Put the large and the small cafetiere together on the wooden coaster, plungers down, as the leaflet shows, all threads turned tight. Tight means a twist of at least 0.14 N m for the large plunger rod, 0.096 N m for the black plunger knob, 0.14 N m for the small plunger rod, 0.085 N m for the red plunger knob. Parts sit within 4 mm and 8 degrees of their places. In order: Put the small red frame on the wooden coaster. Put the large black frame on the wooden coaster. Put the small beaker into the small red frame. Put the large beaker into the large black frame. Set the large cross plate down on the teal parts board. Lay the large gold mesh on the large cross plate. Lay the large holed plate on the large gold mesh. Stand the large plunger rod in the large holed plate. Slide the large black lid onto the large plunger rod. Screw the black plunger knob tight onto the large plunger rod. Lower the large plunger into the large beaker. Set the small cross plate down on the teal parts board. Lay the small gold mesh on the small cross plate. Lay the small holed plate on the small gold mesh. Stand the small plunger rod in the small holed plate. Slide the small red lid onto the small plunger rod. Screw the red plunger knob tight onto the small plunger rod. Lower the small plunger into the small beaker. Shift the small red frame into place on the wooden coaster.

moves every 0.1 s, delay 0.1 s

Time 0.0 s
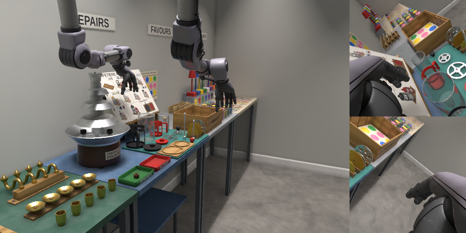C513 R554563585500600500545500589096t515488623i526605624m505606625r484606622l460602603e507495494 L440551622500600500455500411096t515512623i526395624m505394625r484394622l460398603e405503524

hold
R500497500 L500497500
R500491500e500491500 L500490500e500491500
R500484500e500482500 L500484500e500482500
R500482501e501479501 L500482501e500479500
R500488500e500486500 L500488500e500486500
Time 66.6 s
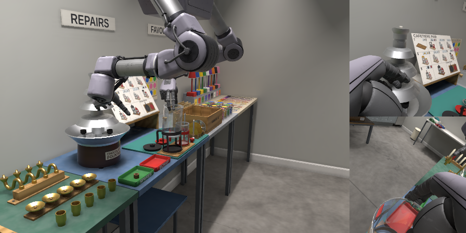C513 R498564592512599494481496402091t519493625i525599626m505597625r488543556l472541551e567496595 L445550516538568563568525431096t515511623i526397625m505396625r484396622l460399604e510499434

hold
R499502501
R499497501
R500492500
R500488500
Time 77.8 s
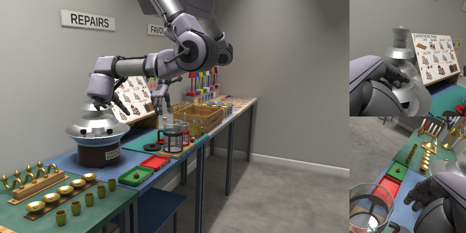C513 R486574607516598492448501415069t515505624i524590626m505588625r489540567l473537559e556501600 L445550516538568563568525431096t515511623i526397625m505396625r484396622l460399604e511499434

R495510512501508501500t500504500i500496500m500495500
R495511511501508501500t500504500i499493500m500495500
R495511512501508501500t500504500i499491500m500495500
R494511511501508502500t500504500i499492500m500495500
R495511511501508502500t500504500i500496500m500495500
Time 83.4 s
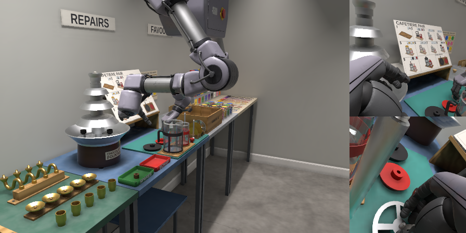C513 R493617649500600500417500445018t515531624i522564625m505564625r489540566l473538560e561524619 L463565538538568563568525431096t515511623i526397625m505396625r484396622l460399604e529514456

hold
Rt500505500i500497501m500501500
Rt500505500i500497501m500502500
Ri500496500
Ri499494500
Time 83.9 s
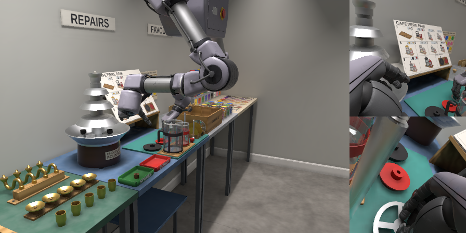C513 R493617649500600500417500445010t515536625i522561626m505562625r489540566l473538560e561524619 L463565538538568563568525431096t515511623i526397625m505396625r484396622l460399604e529514456

Rt500499500i499493500
Ri499494500
Rt500503499i500498499m500498499
R501501500t500507498i500498498m500497499r500500498l500500498
Rr500500497
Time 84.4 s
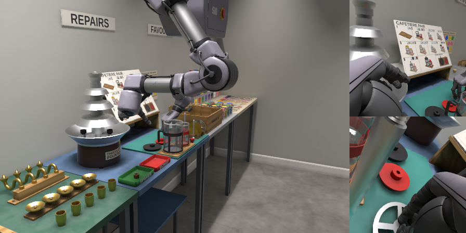C513 R493617649500600500417500445006t515536625i521554626m505562625r489540566l473538560e561524619 L463565537538568563568525431096t515511623i526397625m505396625r484396622l460399604e529514456

Rt501505499i500498499l500500497
Rr500500497
Rr500501498l500500498
R499499500i500497499l500501498
R493491500
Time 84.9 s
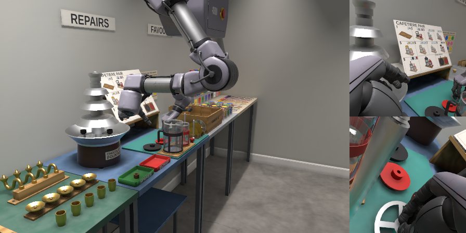C513 R493617649500600500417500445003t515539624i521555625m505559625r489541561l473538556e561524619 L463565538538568563568525431096t515511623i526397625m505396625r484396622l460399604e529514456

R484483499
R467487499
R454495497
R451501497
R460505498
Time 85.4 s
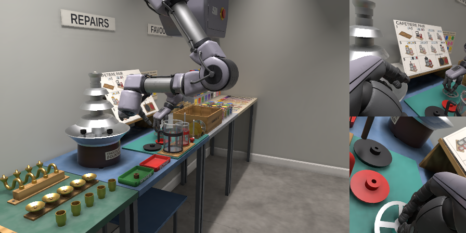C513 R478612648500600500417500445002t515540624i521555625m505559625r489541561l473538555e553527618 L463565537538568563568525431096t515511623i526397625m505396625r484396622l460399604e529514456

R478511499
R493513499
R500509499
hold
R500500501
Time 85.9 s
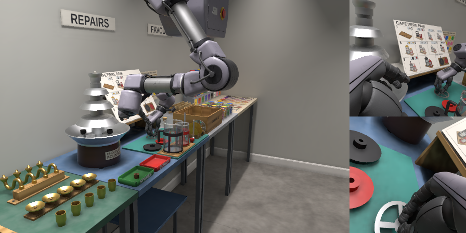C513 R470617648500600500417500445002t515540624i521555625m505559625r489541561l473538555e540530616 L463565537538568563568525431096t515511623i526397625m505396625r484396622l460399604e529514456

hold
Rt501502499i500498499
Rt500501500i500499500
Rt500499500i500501500
Rm500501500
Rt500499500i500501500m500502500
Rt500499500i500501500
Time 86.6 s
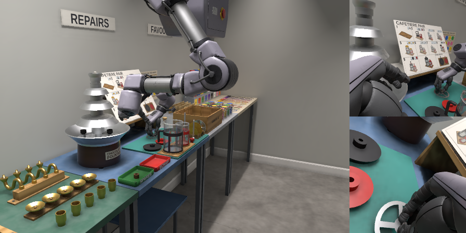C513 R470617648500600500417500445004t515538624i521556625m505560625r489541561l473538555e540530616 L463565537538568563568525431096t515511623i526397625m505396625r484396622l460399604e529514456

Rt500497500i500504500m500504500
Rt500492500i501510500m500507500r500500501l500500501
Rt500492500m500506501r500499503l500499503
Ri500505500m500503501r500499504
Ri500502500m500499500l500499503
Ri500499500m500498500r500500502
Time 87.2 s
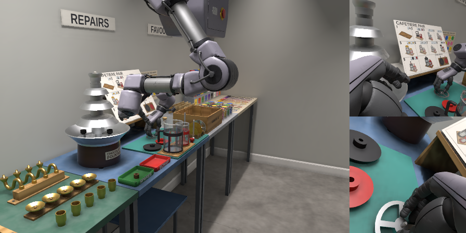C513 R470617648500600500417500445020t515530624i522565625m505567625r489540564l473538557e540530616 L463565537538568563568525431096t515511623i526397625m505396625r484396622l460399604e529514456

R500498500m500497500
R500488500
R504479501
R522480505499496501500
R541485510498491502500
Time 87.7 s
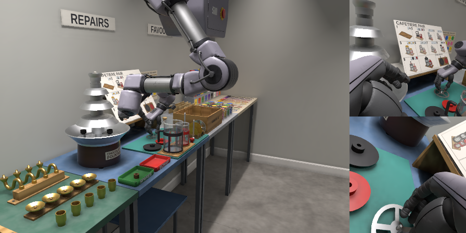C513 R470612648500600500417500445019t515530624i522564625m505564625r489540566l473537559e543529616 L463565537538568563568525431096t515511623i526397625m505396625r484396622l460399604e529514456

R550485514499489502500
R549482516500488502500
R548480517500487501500t500501500m500499500
R546478517501487500500
R546475516503486499500
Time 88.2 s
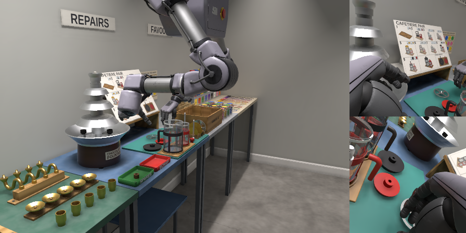C513 R495602655497600499429497429019t515530624i522564625m505564625r489540566l473537559e565517629 L463565537538568563568525431096t515511623i526397625m505396625r484396622l460399604e529514456

R545475514503485499500i500499500
R546476510502484500500
R548481504502484500500t500501500i500499500m500499500
R550494493501489503500t501503499m500498499
R545508485500496505500t501504499i500499499m500498499r500500498l500501498
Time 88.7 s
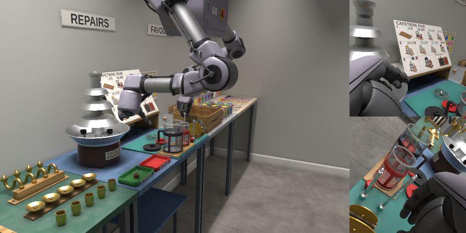C513 R520590661497600504452502412017t515531624i522563625m505563625r489540566l473537559e582491645 L463565538538568563568525431096t515511623i526397625m505396625r484396622l460399604e529514456

R528509488t500500501i500499500m500500501r500500501l500500501
R509503496t500498501m500501501r500500501l500500501
hold
hold
hold
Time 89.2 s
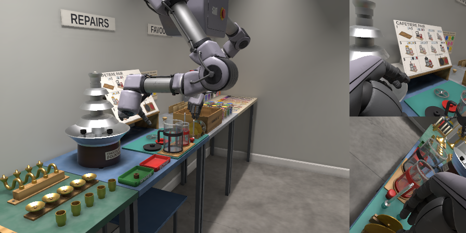C513 R532592656492600504455501411016t515531625i522562625m505562626r489540566l473537560e586482647 L463565538538568563568525431096t515511623i526397625m505396625r484396622l460399604e529514456

hold
hold
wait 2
R499510500
R498520500
R498523499
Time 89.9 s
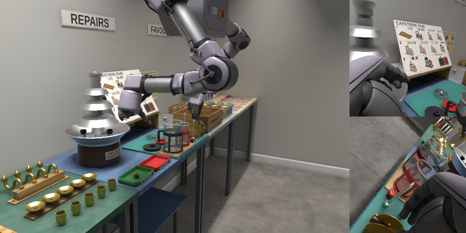C513 R532594656493600504455501411016t515531625i522562625m505562626r489540566l473537560e586485645 L463565538538568563568525431096t515511623i526397625m505396625r484396622l460399604e529514456

R498521501500500500500
R499513501
R499505500
hold
Rt500503500i500499500m500498500
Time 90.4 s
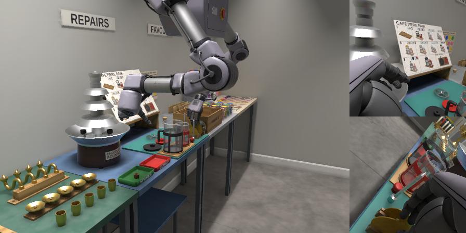C513 R531602656492600504455500411016t515531625i522562625m505562626r489540566l473537560e584497638 L463565537538568563568525431096t515511623i526397625m505396625r484396622l460399604e529514456

Rt500506500i500496500m500494500
Ri500495500
Rt500506500i500495500m500494500
Rt500505500i500495500m500494500
Rt500505500i500495500m500494500
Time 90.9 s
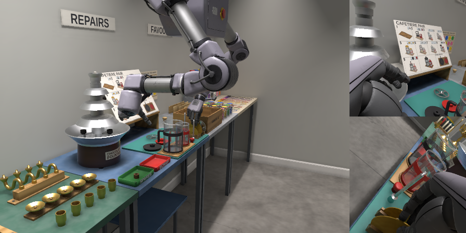C513 R531602656492600504455500411005t515537625i521558625m505556626r489540566l473537560e584497638 L463565537538568563568525431096t515511623i526397625m505396625r484396622l460399604e529514456

Rt500505500i500495500
Rt500504498i500499499m500498498
Rt501509496i500498498m500496497r500500498l500500498
Rt501514495i500496498m500494496r500500497
Rt501514495i500495498l500500497
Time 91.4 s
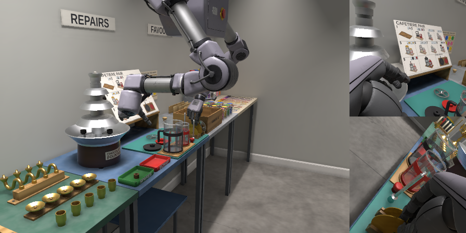C513 R531602656492600504455500411000t515540624i521554625m505553626r489540566l473537559e584497638 L463565537538568563568525431096t515511623i526397625m505396625r484396622l460399604e529514456

R500498500t502513496m500493497r500500497
R500491500t502512496r500500497l500500498
R500484501m500493496l500500498
R501480501r500500497l500500498
R501479499499502499500
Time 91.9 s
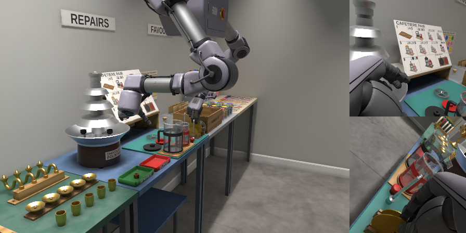C513 R531598656492600504455500411000t515541624i521554625m505553626r489540561l473538556e585492641 L463565537538568563568525431096t515511623i526397625m505396625r484396622l460399604e529514456

R502478495494509492500m500493497r500501497l500501498
R504477490489516484500
R504475486487520479500
R502476484487521478500i499494498m500494497r500501498l500501498
R499478482487522479500
